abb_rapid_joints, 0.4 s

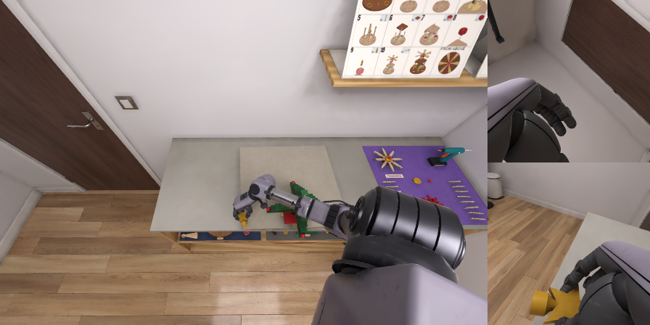R joints -10 22 86 63 -60 -40, 334 -294 79, -23 31 -92, 86 51 -4, 11, tips 12 29 123, 22 65 125, 5 45 63, -12 42 56, -28 40 51. L joints -14 9 135 0 -40 0, 478 295 445, 69 8 -72, -73 12 -67, 42, tips 15 -18 124, 23 -76 125, 5 -75 125, -13 -76 122, -34 -76 109. Torso joints 745. Base. Head -60 58. Camera 194 -60 994, 27 -46 -84, -87 -50 0
T_ROB_R: MoveAbsJ [-10.2,22.2,86.1,62.9,-60.2,-39.7], vmax, fine, tool0;
T_ROB_R: g_MoveTo 11.3;
T_ROB_R: Set_thumb [11.7,28.7,123.4];
T_ROB_R: Set_index [22.1,65.3,124.8];
T_ROB_R: Set_middle [5.0,44.6,62.9];
T_ROB_R: Set_ring [-11.7,42.5,55.6];
T_ROB_R: Set_little [-27.7,40.1,51.1];
T_ROB_L: MoveAbsJ [-14.2,8.6,134.7,-0.1,-40.4,0.2], vmax, fine, tool0;
T_ROB_L: g_MoveTo 42.3;
T_ROB_L: Set_thumb [15.2,-18.1,124.2];
T_ROB_L: Set_index [23.1,-75.6,125.2];
T_ROB_L: Set_middle [5.0,-75.3,125.1];
T_ROB_L: Set_ring [-13.4,-76.3,121.8];
T_ROB_L: Set_little [-34.2,-76.5,109.4];
Set_torso [744.9];
Set_base [0.0,0.0,0.0];
Set_head [-60.2,57.6];

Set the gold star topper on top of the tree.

T_ROB_R: MoveAbsJ [-12.0,27.6,100.1,67.4,-60.1,-42.5], vmax, fine, tool0;
T_ROB_R: g_MoveTo 0.0;
T_ROB_R: Set_thumb [22.2,67.4,104.7];
T_ROB_R: Set_index [19.1,27.3,104.3];
T_ROB_R: Set_middle [5.0,44.8,63.5];
T_ROB_R: Set_ring [-11.6,42.1,55.8];
T_ROB_R: Set_little [-27.3,39.5,50.9];
T_ROB_L: Set_thumb [15.3,-18.0,124.2];
T_ROB_L: Set_index [22.9,-75.2,125.2];
T_ROB_L: Set_middle [5.0,-74.8,125.3];
T_ROB_L: Set_ring [-13.7,-76.0,121.7];
T_ROB_L: Set_little [-34.4,-76.3,109.5];
Set_base [-0.1,0.0,0.0];
